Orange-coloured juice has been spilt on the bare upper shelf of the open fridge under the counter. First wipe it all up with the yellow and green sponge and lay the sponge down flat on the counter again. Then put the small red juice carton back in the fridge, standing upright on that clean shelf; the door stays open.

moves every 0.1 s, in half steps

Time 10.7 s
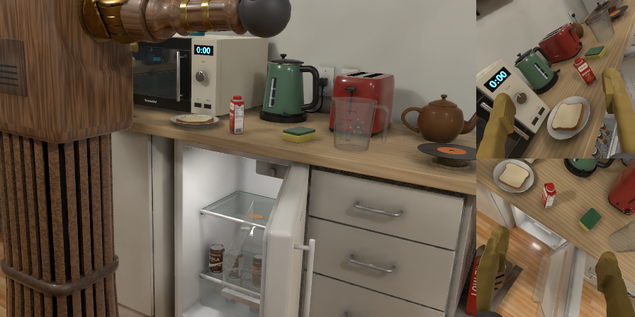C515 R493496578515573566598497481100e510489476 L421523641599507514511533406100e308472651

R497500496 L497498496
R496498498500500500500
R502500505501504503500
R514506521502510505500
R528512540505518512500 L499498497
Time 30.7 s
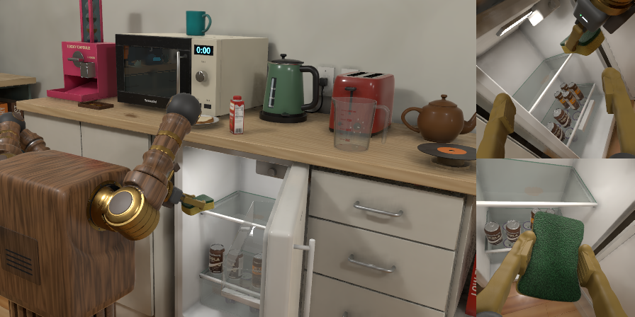C515 R470638630572546552559500419047e463552573 L421635641599507514511533406100e309585651

R473378431496520503500
R476372444495516504500
R479368450496514507500
R485364456496512507500
R491364457496512507500
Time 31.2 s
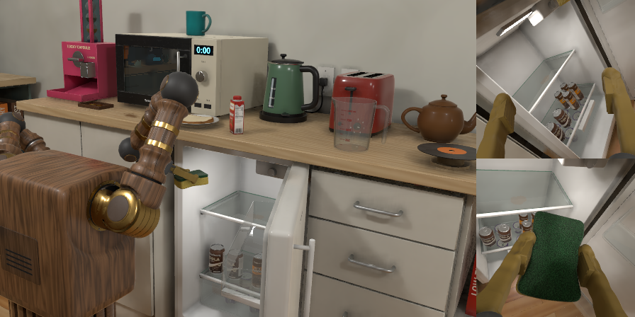C515 R466612619575550543550500413047e463537553 L421635641599507514511533406100e309585651

R499364461496510507500e542480418
R507364461497508505500e556494430
R523368465497504505500e575510441
R542372468e580520448
R566386479499500502500e578526451
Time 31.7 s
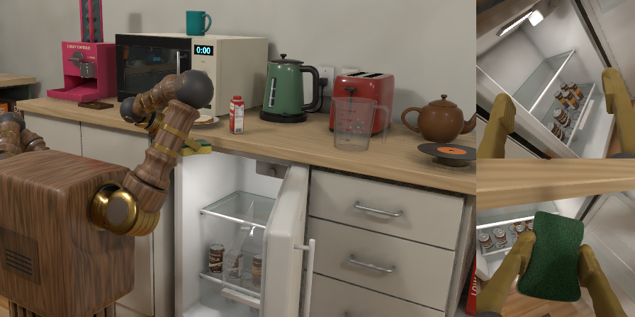C515 R470584612575554539547500412047e473533534 L421635641599507514511533406100e309585651

R590402489499498502500
R609422500500498500500
R622442509
R630460516501498498500
R634474522501496498500
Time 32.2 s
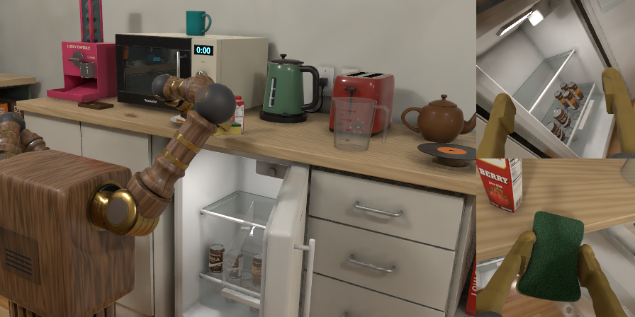C515 R491571613574555540548500412047e487539523 L421635641599507514511533406100e309585651

R636484526
R635490527
R634496529501498498500
R633502531
R633510531501498498500
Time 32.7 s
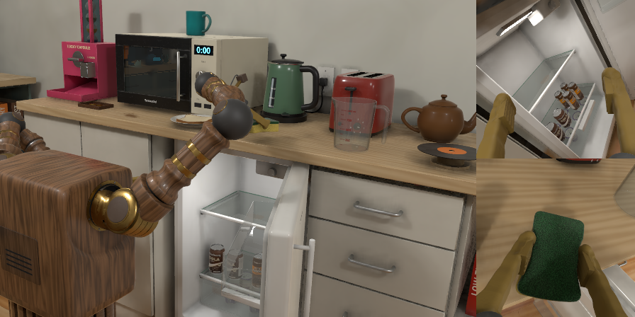C515 R523569620573555541550500413047e497548521 L421635641599507514511533406100e309585651

R631516532
R621526529501498498500
R604534526
R574538519501498498500
R543536512
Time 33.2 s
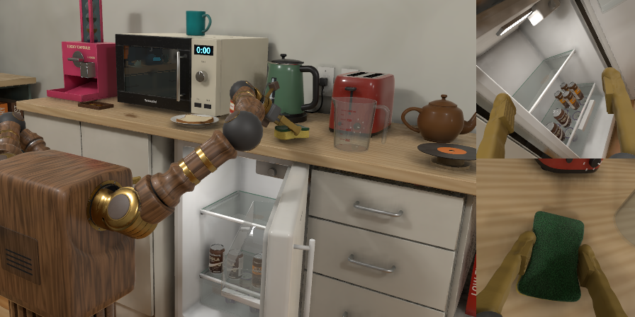C515 R545575625573555542550499414047e503555524 L421635641599507514511533406100e309585651

R518524505503498499500
hold
hold
hold
hold
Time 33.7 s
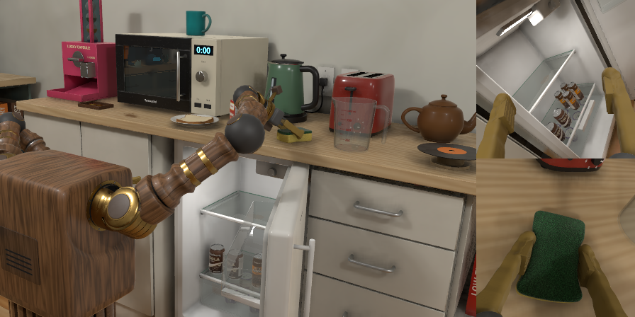C515 R547577626572554543551500414047e504556524 L421635641599507514511533406100e309585651

hold
R498500499500500500535
hold
R499500497
R499500497
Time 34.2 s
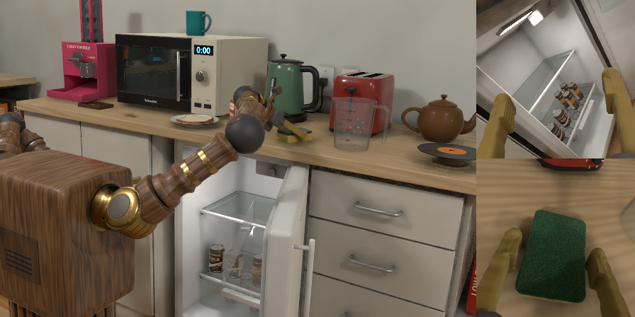C515 R547578626572554543551500414082e504556525 L421635641599507514511533406100e309585651

hold
hold
R491482495
R480454491
R460426485500502500500
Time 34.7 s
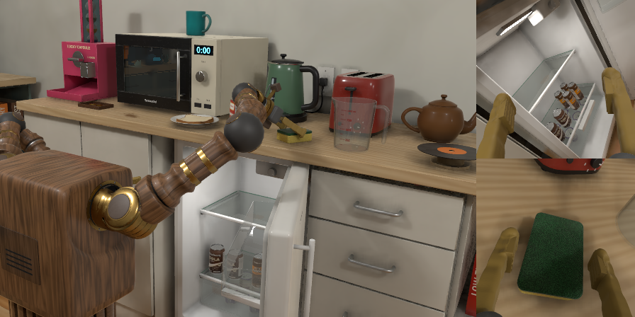C515 R545574626572554543551500414082e503556525 L421635641599507514511533406100e309585651

R435412481
R416414480500504500500
R398422479500506500500
R389434479500508500500
R381446477500508500500
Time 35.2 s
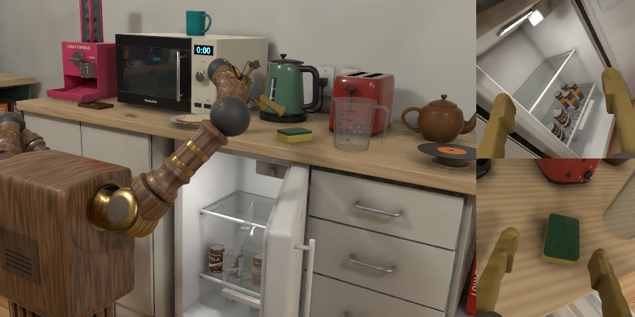C515 R527558622574554540548500412082e495547524 L421635641599507514511533406100e309585651

R377456484499508502500
R375462492499508502500
R375468508499510502500
R378476528500514500500
R388486551499516502500
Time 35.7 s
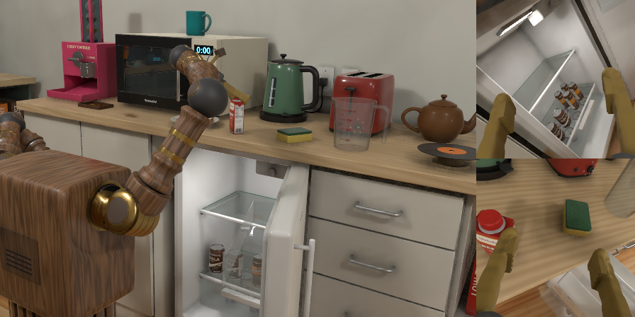C515 R501551623577554534541500409082e482537530 L421635641599507514511533406100e309585651

R402496577499516502500
R422504585499514502500
R441510584500512500500
R463510564500510500500
hold
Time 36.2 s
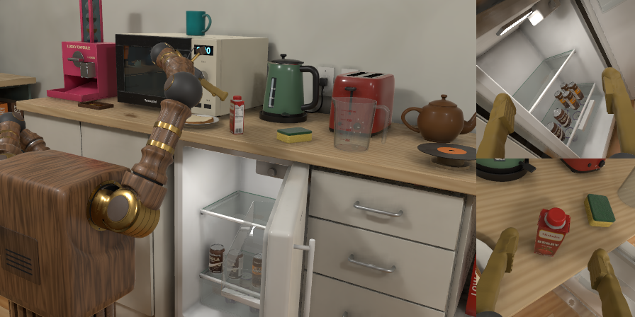C515 R487552639579556526532499405082e465536551 L421635641599507514511533406100e309585651

R493502512
hold
hold
hold
R518530501501498498500
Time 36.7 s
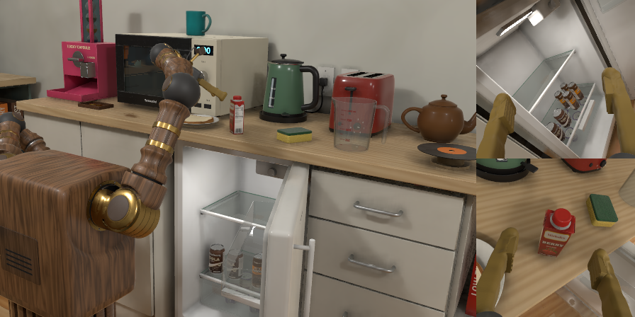C515 R487552640579555526531500405082e464537553 L421635641599507514511533406100e309585651

R537562504501496498494
R561592510500496500500
R572596514
R571578516
R565556514500498500500
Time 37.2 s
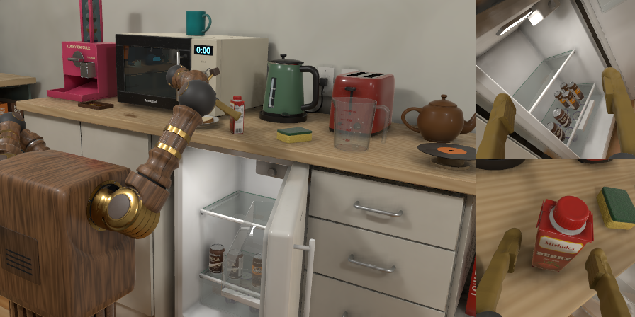C515 R500569644579555527533500406076e474541553 L421635641599507514511533406100e309585651

R543528509
hold
hold
R499500497500500500464
hold
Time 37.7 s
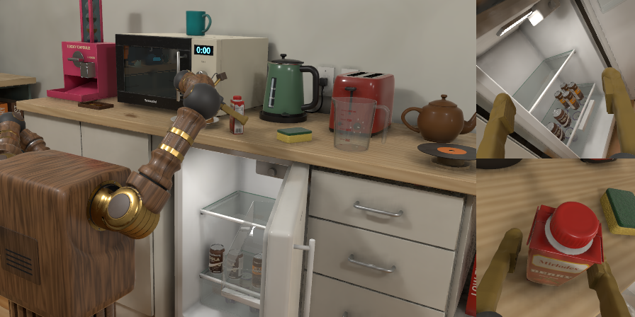C515 R504571645579555528534499406069e477543553 L421635641599507514511533406100e309585651

hold
hold
hold
hold
hold
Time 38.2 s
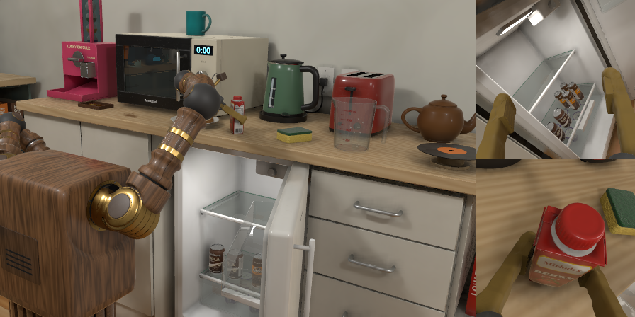C515 R504571645579555528534499406044e477543553 L421635641599507514511533406100e309585651

hold
R491474488502498501500
R480450478502496501500
R458440455502492501500
R439450433500488500500
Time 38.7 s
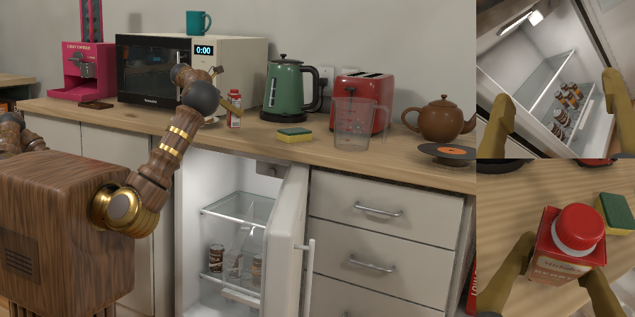C515 R500565641578555531537500407044e476541550 L421635641599507514511533406100e309585651

R425472419500486500500
R419492411500484500500
R420514412500486500500
R425532416499490502500
R438544433
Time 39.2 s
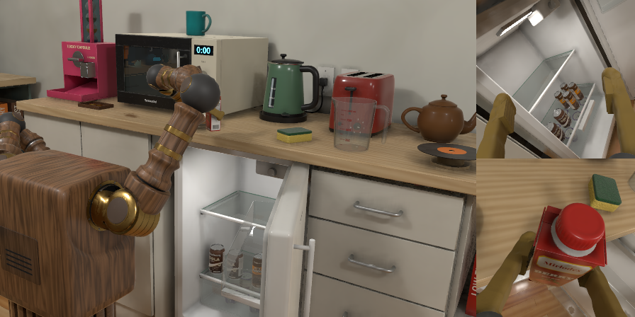C515 R484566624574554539546500411044e477535534 L421635641599507514511533406100e309585651

R456548451
R476536473
R489520487
hold
R497500496500500500500
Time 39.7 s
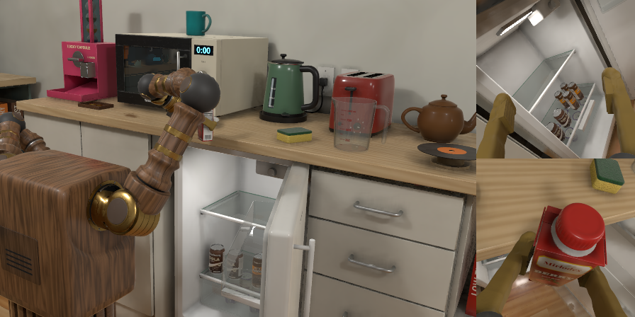C515 R480572619574555538546500411044e477535531 L421635641599507514511533406100e309585651

hold
hold
R495534497500498500500
R492570498500496500500
R491608500500492500500
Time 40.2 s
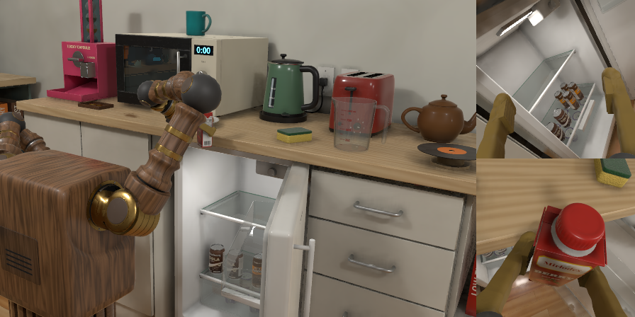C515 R480579619574555539547500412044e478535532 L421635641599507514511533406100e309585651

R492624502500490500500
R492634507500490500500
R493636512499490502500
R493634521499490502500
R496632528499490502500
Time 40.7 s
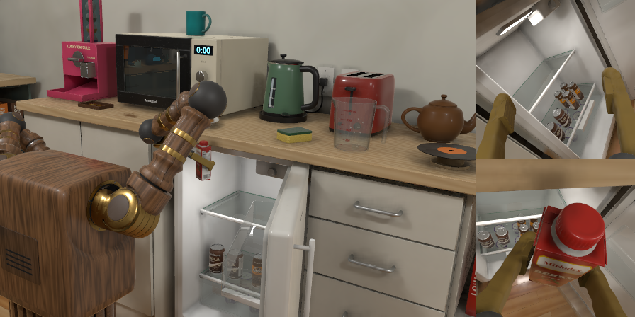C515 R479607622571555544553500415044e481540542 L421635641599507514511533406100e309585651

R501630537499490502500
R504626548499490502500
R509620559500492500500
R513612573500492500500
R518600585500492500500
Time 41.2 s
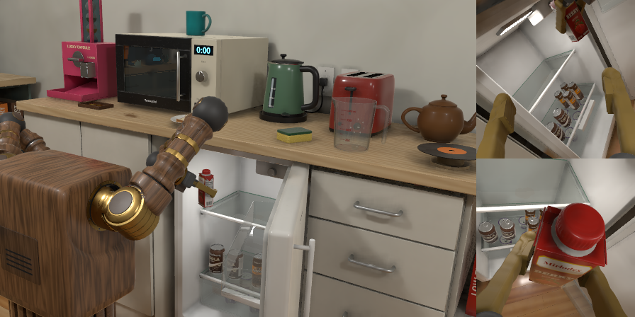C515 R481633635568555548558499419044e482552561 L421635641599507514511533406100e309585651

R527590594502492501500
R535580600502492501500
R544574603502490501500
R555564605500488500500
R566556601500486500500
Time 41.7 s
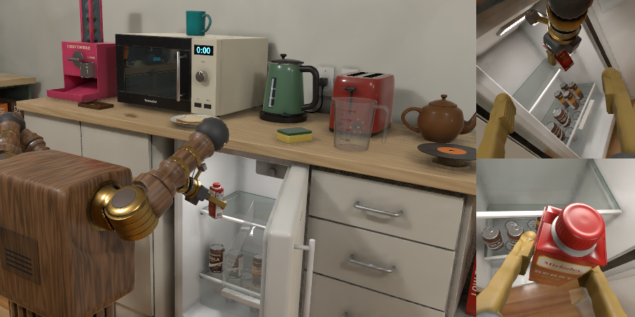C515 R489650656564556552563499422044e482569575 L421635641599507514511533406100e309585651

R578546599501482498500
R590538594503480499500
R600526588503478499500
R609516581503478499500
R613510577501478498500
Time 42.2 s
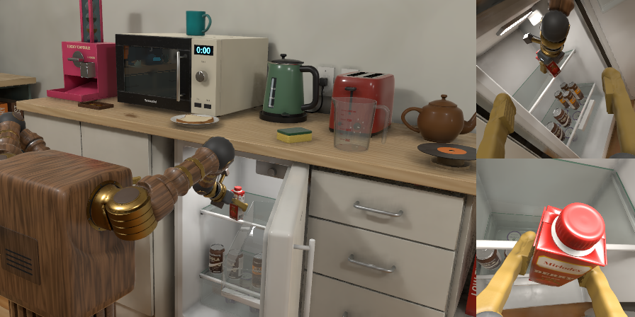C515 R508659675556556560573500432044e487582578 L421635641599507514511533406100e309585651

R612512570500478500500
R606514561500478500500
R592518552503480499500
R570516538503484499500
R546514525
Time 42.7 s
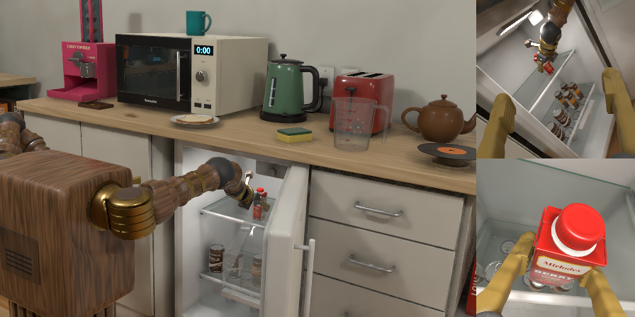C515 R526664688548557567582499442044e488598581 L421635641599507514511533406100e309585651

R524510511503494499500
R512508499
R503504490
hold
hold
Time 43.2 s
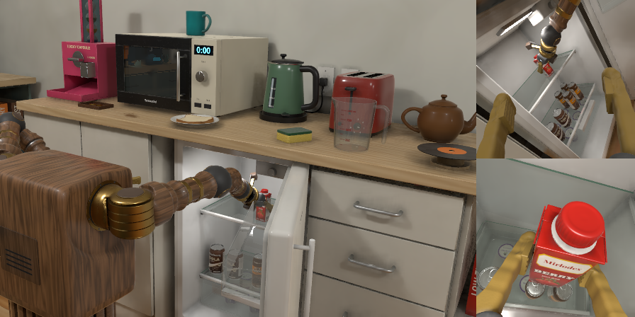C515 R530666691546556569583500444044e486605583 L421635641599507514511533406100e309585651

hold
R494502486500500500532
hold
hold
hold
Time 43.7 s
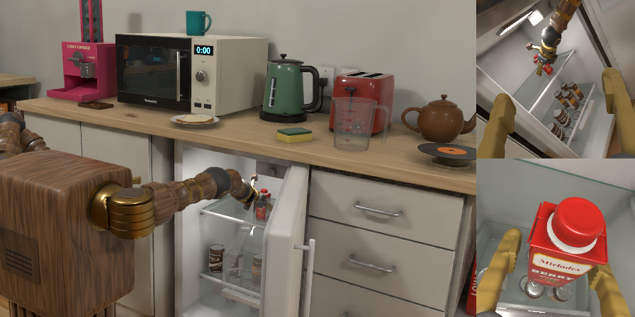C515 R531667691546557569583500445076e485606583 L421635641599507514511533406100e309585651

hold
hold
R487492482
R484492475
R478490465
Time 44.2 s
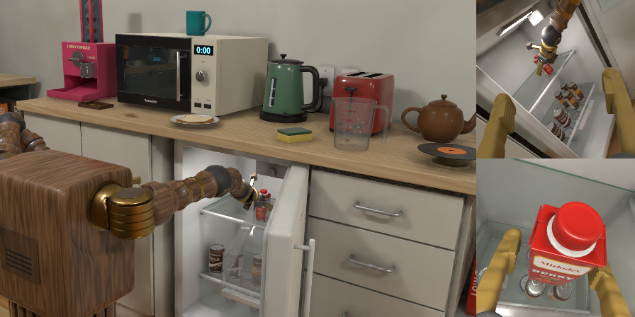C515 R530666691546557569583500444076e486605583 L421635641599507514511533406100e309585651

R474490456501502498500e510468490
R465488447
R456488438502500496500
R441486432504500497524
R430484428506498497500
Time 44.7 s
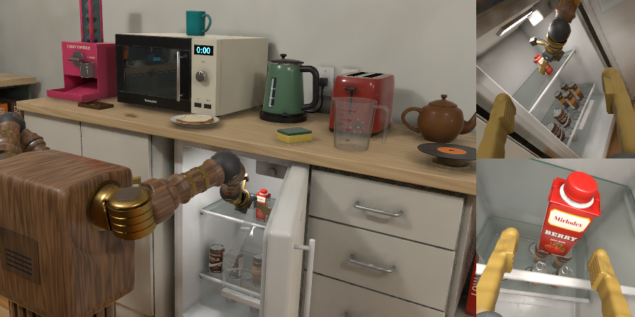C515 R522664680547554570583499444090e492592577 L421635641599507514511533406100e309585651

R416484428506498497500
R407484427509498496500
R408488435510498494500
R416490446510496494500
R438496462e493504508
